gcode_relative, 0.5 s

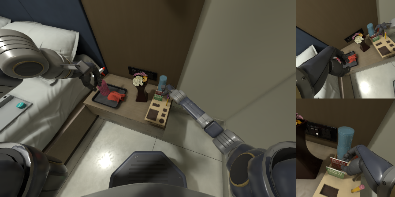R 626 -115 98, 25 45 -86, 93 -36 8, 11, tips 15 33 124, 23 59 125, 6 59 126, -10 41 59, -22 40 53. L 403 215 426, 0 0 -100, -99 17 0, 12, tips 15 -33 124, 23 -60 126, 6 -60 125, -10 -41 66, -21 -39 59. Base. Head 0 54. Camera 105 0 755, 58 0 -81, 0 -100 0

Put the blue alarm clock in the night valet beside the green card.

T1 G91 G1 X-0.8 Y-0.2 Z46.9 A0.0 B0.0 C0.0 S12.3
T1 M100 (ring) 0.1 -1.3 5.5
T1 M100 (little) 0.5 -1.4 4.7
T2 G91 G1 X0.0 Y0.0 Z0.0 A0.0 B0.0 C0.0 S12.5
